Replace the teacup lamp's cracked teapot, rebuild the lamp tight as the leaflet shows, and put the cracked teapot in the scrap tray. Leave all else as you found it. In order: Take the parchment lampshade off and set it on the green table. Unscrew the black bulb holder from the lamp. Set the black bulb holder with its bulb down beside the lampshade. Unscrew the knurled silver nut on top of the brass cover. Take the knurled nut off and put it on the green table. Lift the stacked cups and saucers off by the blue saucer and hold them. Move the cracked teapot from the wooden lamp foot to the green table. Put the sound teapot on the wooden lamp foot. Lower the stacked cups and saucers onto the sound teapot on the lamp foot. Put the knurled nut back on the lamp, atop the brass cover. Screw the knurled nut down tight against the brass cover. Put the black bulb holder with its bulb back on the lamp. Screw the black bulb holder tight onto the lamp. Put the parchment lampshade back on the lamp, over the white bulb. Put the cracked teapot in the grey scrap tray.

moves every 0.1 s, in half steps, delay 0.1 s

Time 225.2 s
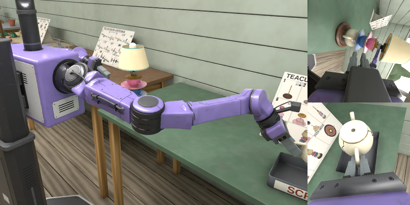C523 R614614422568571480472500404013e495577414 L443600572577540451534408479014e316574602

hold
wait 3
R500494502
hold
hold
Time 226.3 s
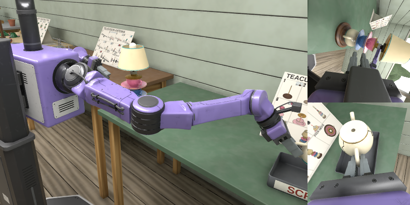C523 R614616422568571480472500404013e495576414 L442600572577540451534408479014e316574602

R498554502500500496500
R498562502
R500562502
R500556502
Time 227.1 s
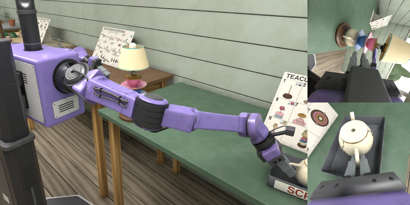C523 R615635422568570480472501404013e497574416 L443600572577540451534408479014e316574602

hold
hold
hold
R498500500500500502526
hold
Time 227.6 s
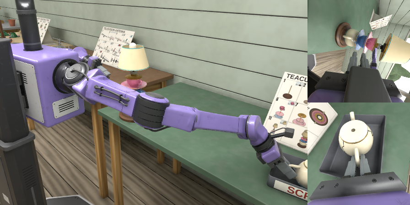C523 R614636422569570480472500404013e498574416 L442600572577540451534408479014e316574602

hold
hold
R500490500
R500474500
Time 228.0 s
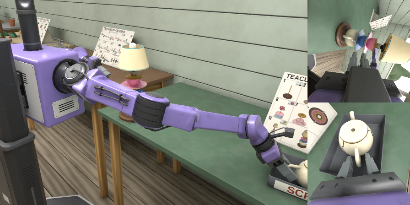C523 R614636422568570480472500404039e498574416 L442600572577540451534408479014e316574602

R500452502
R498432502
R492412503
R485394504
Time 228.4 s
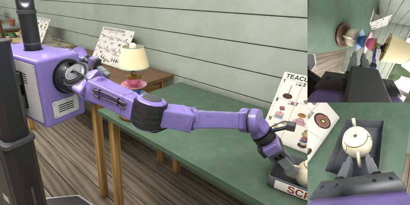C523 R614627423568570480472500404039e495576414 L442600572577540451534408479014e316574602

R481384504
R479384504
R481398504
R485422504
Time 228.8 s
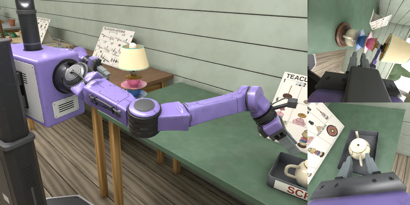C523 R611606423568570480472500404039e493578411 L442600572577540451533408479014e316574602

R492452503
R496476502
hold
hold
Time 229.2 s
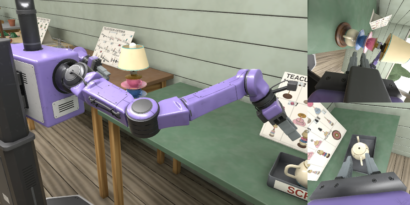C523 R609598424568570480472500404039e493577411 L442600572577540451533408479014e316574602

hold
hold
hold
R500502500
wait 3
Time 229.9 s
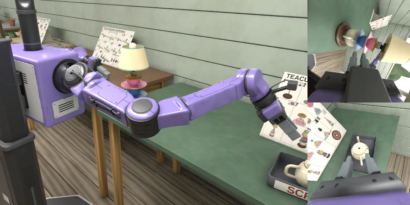C523 R609598424568570480472500404039e493577411 L442600572577540451534408479014e316574602

R500500500
hold
hold
hold
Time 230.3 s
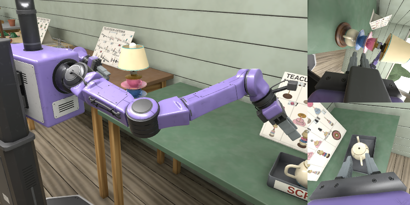C523 R609598424568570480472500404039e493577411 L442600572577540451534408479014e316574602

hold
hold
hold
hold
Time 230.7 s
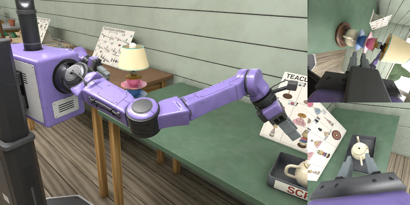C523 R609598424568570480472500404039e493577411 L442600572577540451534408479014e316574602

done
